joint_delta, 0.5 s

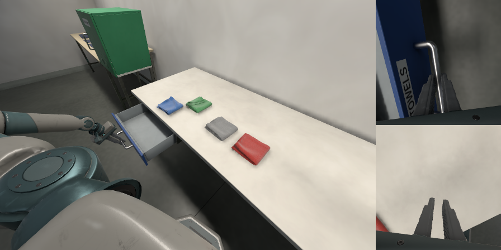R joints 129 62 -124 111 -74 85 -83, 527 -402 1002, 0 0 -100, -82 -58 0, 18. L joints 79 108 -120 104 97 -29 -120, 309 674 697, 37 -10 -93, -89 25 -38, 14. Torso joints 640. Base. Head 32 46. Camera 121 43 1367, 59 37 -72, 53 -85 0

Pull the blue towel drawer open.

L499517494500515501473495
